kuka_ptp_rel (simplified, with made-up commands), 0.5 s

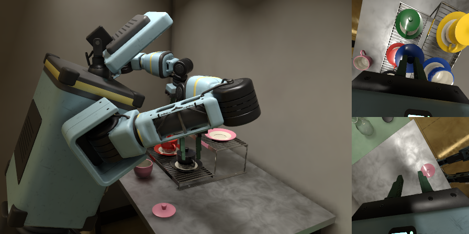R joints 142 39 -107 130 113 -97 15, 333 -208 222, -11 -32 -94, -94 34 -1, 40. L joints 133 35 -101 94 99 -104 -26, 511 229 245, -3 27 -96, 99 12 0, 18. Torso joints 435. Base. Camera -167 -974 666, 47 82 -32, 87 -49 3

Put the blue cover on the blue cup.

R: PTP_REL {A1 -0.08, A2 -0.04, A3 -0.03, A4 0.05, A5 -0.04, A6 0.06, A7 0.09}
L: PTP_REL {A1 -0.14, A2 -15.76, A3 0.65, A4 -23.84, A5 -5.23, A6 0.37, A7 -28.82}
L: GRIP(0.0)
